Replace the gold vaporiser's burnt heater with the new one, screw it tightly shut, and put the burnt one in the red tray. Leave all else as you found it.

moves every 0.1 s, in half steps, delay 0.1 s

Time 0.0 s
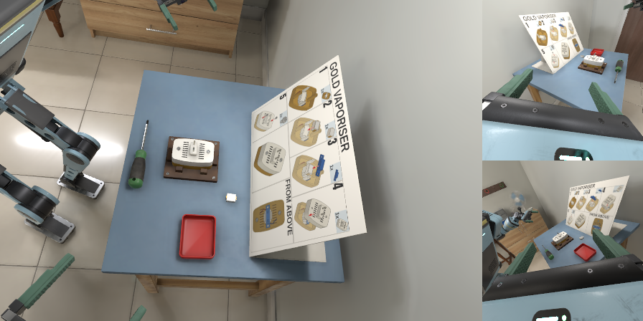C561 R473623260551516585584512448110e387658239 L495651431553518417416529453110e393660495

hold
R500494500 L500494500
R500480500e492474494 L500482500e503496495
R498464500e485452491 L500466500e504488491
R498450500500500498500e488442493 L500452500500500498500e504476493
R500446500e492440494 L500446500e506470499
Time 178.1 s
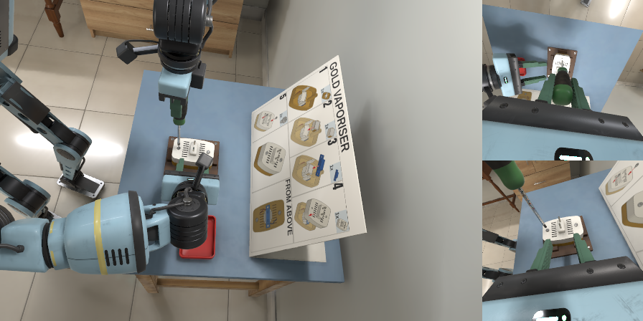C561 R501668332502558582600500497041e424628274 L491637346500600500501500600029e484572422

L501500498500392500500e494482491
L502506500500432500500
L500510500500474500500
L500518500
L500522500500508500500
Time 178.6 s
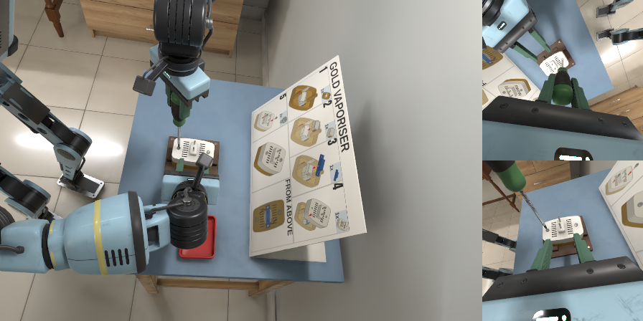C561 R501668332502558582600500497041e424628274 L491638345500600500433500574029e483569421

L498516500500548500500
L499512502500592500500
L501512504500614500500e506520509
L501512506500618500500e505516503
L503512505500620500500e506520507
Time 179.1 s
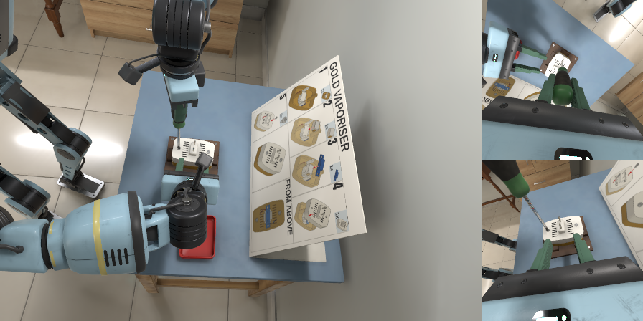C561 R500668332502558582600500497041e424628274 L491639346500600500482500598029e484573421

L503512505500620500500e505520505
L505512505500620500500e505520505
L505512503500618498500e505520503
L505512503500620498500e504518501
L504512501500620498500e504518501
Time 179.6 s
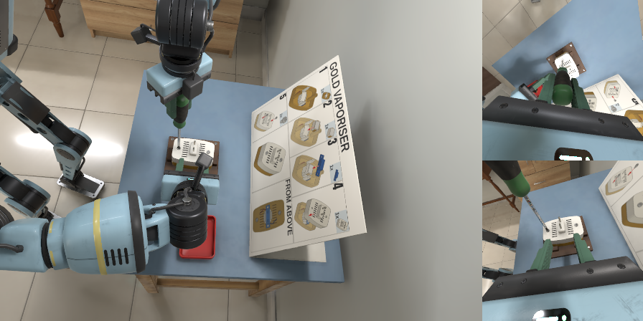C561 R501668332502558582600499497041e424628274 L491639346499600500579501561029e485577423

L504512501500618498500e504518501
L506512500500618498500e503520497
L506512499500620498500e503518497
L506512499500620498500e502514501
L504512499500618498500e502512500
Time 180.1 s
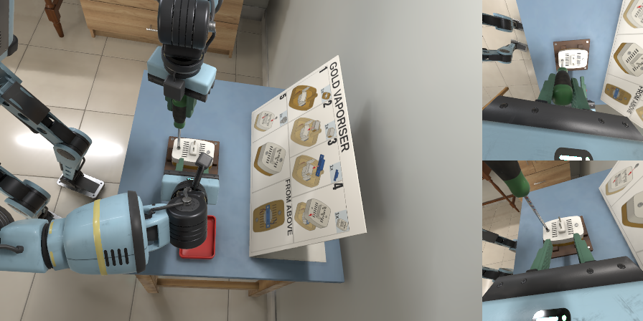C561 R501668332502558582600499497041e424628274 L492639346500600500586500448029e486581423

L503512497500618498500e502516501
L503512497500620498500e503518495
L503512497500618500500e502514500
L501512498498618500500e502512500
L500512498498620499500e502516501
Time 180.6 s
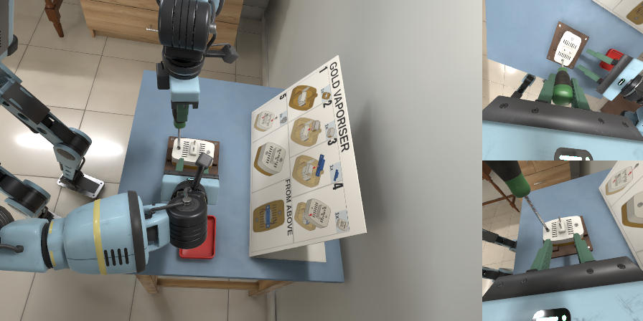C561 R500668332502558582600500497041e424628274 L492639346500600500505500400029e487583422

L499512496500620498500e502516500
L499512496500610500500e501512498
L500512498500572500500
hold
hold
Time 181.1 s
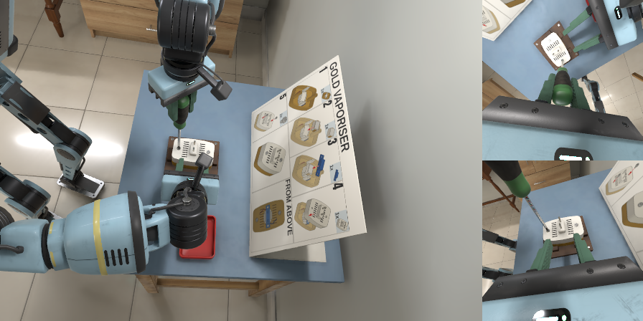C561 R500668332502558582600500497041e424628274 L492640345500600500422500438029e487585421

hold
L500496500
L500482500500494500500
L502480501500452500500
L502490501500408500500e498486500
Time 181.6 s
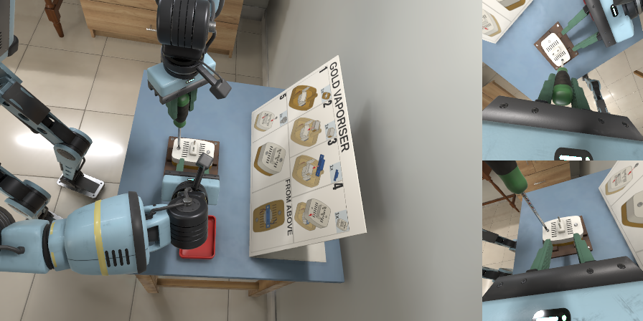C561 R501668332502558582600500497041e424628274 L492637345500600500430500428029e487584421

L501498504500388500500e498486500
L501498504500384500500
L501500504500382502500e499490502
L501502504500382502500
L500498502500382500500e499486502
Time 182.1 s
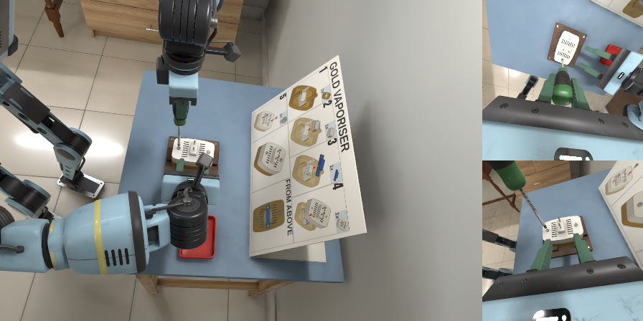C561 R501668332502558582600500497041e424628274 L493637346500600500529500404029e486581422

L499500502502382500500
L497498503500382500500e496482501
L497500503500384502500
L499500502500384502500
L498500500500382502500e497488497
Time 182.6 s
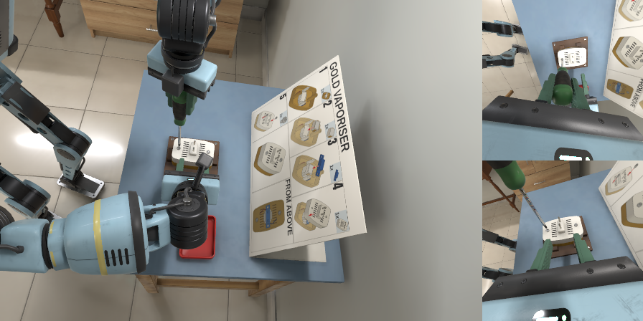C561 R501668332502558582600500497041e424628274 L492637346500600500596500471029e486578423

L496500499500382500500
L496500499502384500500e495480495
L496498499500384500500
L498498499500382500500
L498500499500382500500e495482495
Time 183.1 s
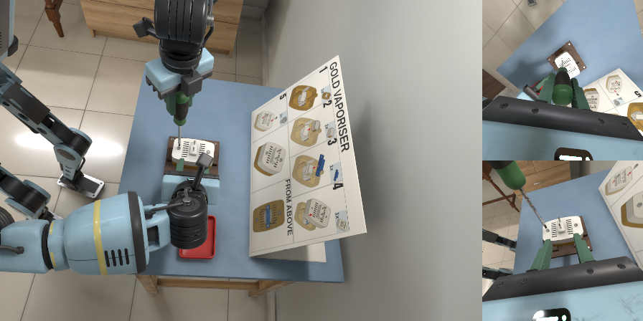C561 R501668332502558582600500497041e424628274 L491637346500600500570500571029e485574422

L497500497500384502500
L497500497500384502500
L499500496500382500500e494482493
L501500498500382500500
L501500496500390500500e492478494
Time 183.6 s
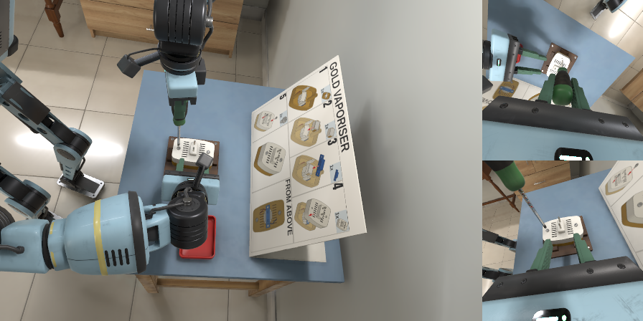C561 R501668332502558582600500497041e424628274 L491637345500600500469500595029e483570421

L500506498500432500500
L500510498
L500518502500496500500
L500522502500506500500
L500516502500546500500
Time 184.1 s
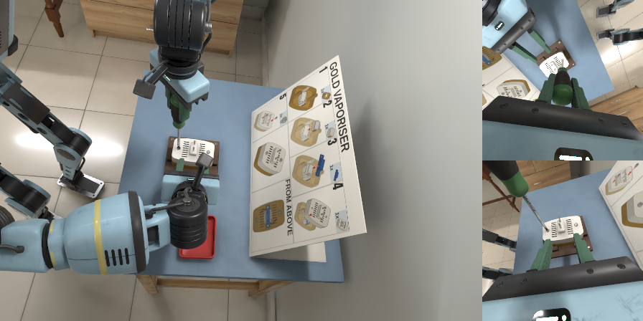C561 R501668332502558582600500497041e424628274 L491639345500600500433500575029e483568420

L500514502500588500500e507520502
L501514504500608500500e506518507
L501512504500614500500e506518507
L501512504500614500500e508524506
L503512503500614500500e508526506
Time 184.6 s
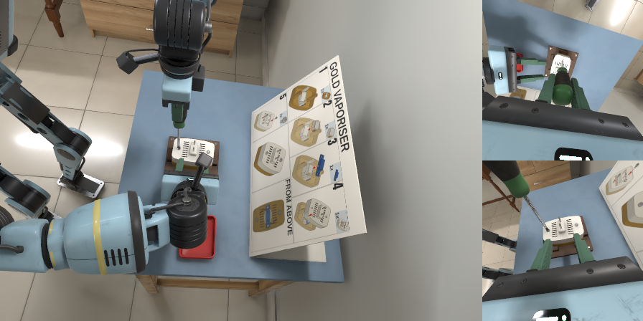C561 R500668332502558582600500497041e424628274 L491640346500600500511500599029e484571421

L503512503500614500500e505520505
L505512503500614500500e505520505
L505512503500614498500e505520505
L505512503500614498500e505518503
L504512501500616498500e505520503
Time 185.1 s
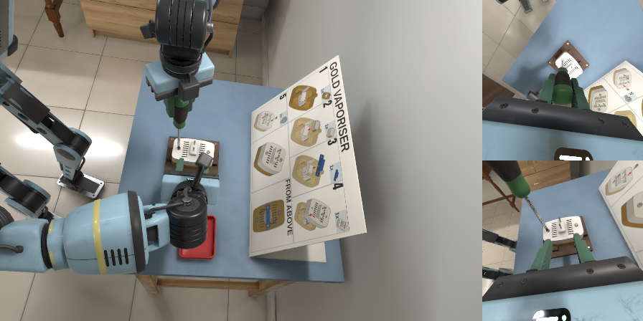C561 R500668332502558582600500497041e424628274 L491640346500600500591500541029e485576422

L506512500500616498500e504518501
L506512499500616498500e504516501
L504512499500616498500e504516501
L503512497500616498500e502514500
L503512497498610499500e503518497
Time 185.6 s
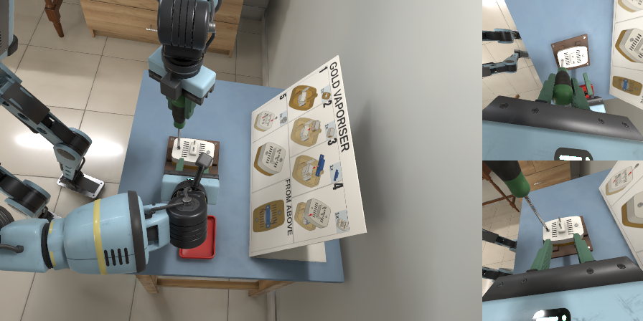C561 R500668332502558582600500497041e424628274 L492640346500600500582500443029e486579422

L503512497498572500500e502512501
L502512500498530500500e502510500
hold
hold
R486492493497490495504 L500510500500494498500
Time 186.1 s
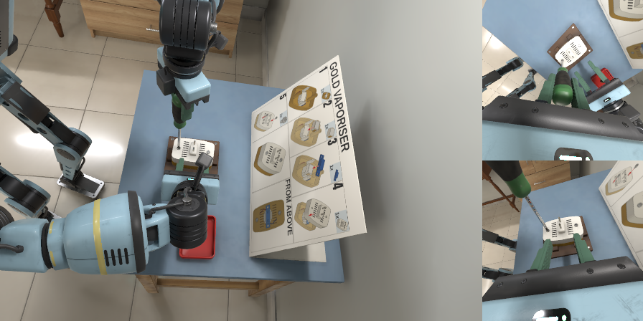C561 R501668332502558582600500497041e424628274 L492640346499600500554501416029e486581422

R467480483491480488500 L500506500500484498500
R450466473487472483500 L500492500
R439460470484466477500 L500476500500494500500
R434456467482462476500 L500464498500490500500
R432454467482460476500 L500462498500480500500
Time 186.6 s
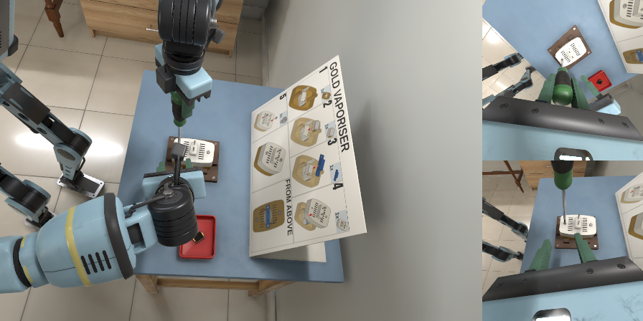C561 R489661326494567574597485521045e419625264 L492636346500600500561500421029e486580423

R434456467482460476500 L500460498499470502500e494474500
R436456466482460476500 L498456492498466507500
R440456467482460476500 L496464483497464511500
R446454472481460474500 L495472472494462518500
R451458475481460474500 L494482468492462525500
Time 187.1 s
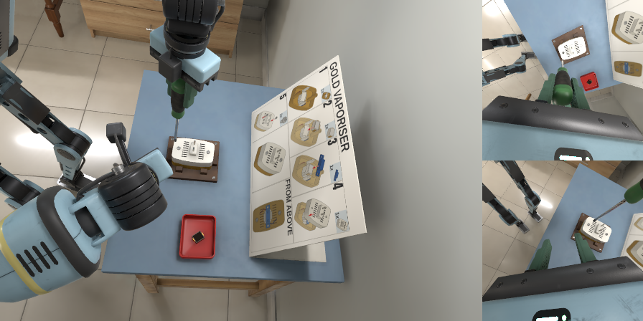C561 R472649317488581558577471557045e412617251 L492626343494600497581503442029e485574422

R455458478482460476500e484460477 L493486465492462527500
R461458483482462476500 L491490463494462526500
R466458488482462476500 L487490464495464528500
R471462491482462476500 L480494468497464530500
R478460495482460476500 L476492469499464529500
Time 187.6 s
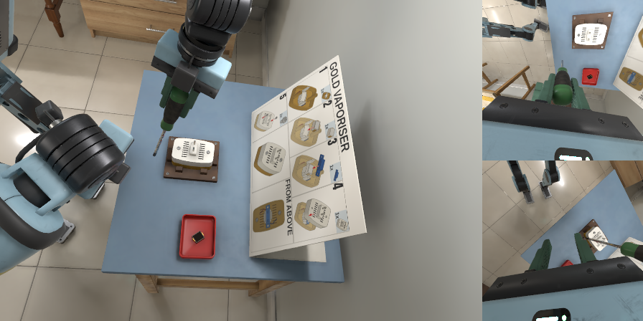C561 R461638313491592538544469584045e407607245 L489623334472595485593523473029e485577416

R483462498482462476500 L468496471499466531500e502510491
R488464503482462476500 L462496472499466531500
R493464506482462476500 L456498474504466532500
R498462509482462476500 L451502475504468534500
R500464510482462476500 L447504476507470535500
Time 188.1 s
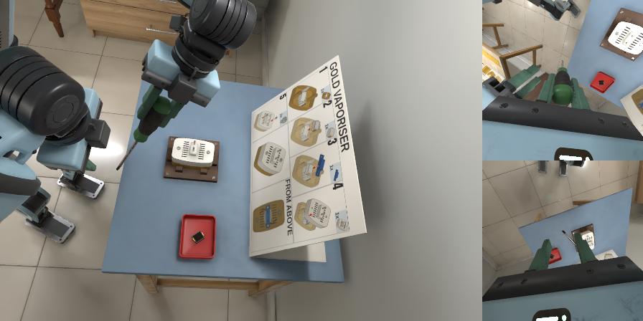C561 R458626313505598519500481598045e409597246 L477622325451583474585552506029e486583414

R503464514481462474500 L447502476506472533500
R501462514481462474500 L454502481507476529500
R501462514482462476500 L466502486506482523500
R503468512485468479500e504470507 L477502491502490516500e501506506
R502476510488476484500 L488502495500496508500
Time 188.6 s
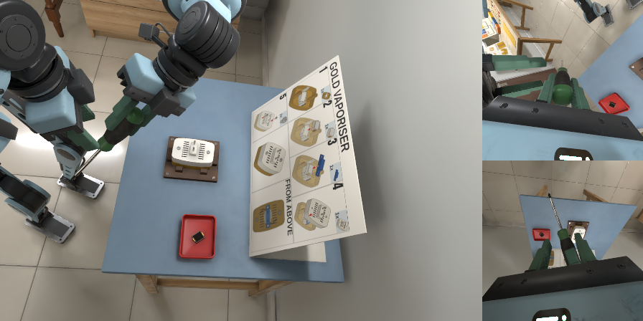C561 R458617316522597507467500594045e412591248 L467623321438572467568569524029e486587414

R501486506491484490500 L495500497
R500492502497490495500
hold
hold
hold
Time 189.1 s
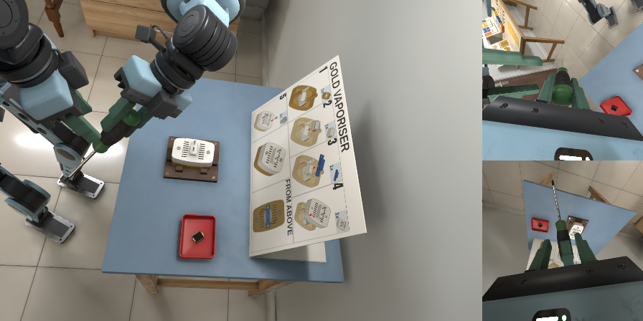C561 R458614317528596505457508590045e412588249 L466623320437570466566571525029e486587414

R504514501
R508528500498500500500
R513542501
R515548501
R515552501500500498500
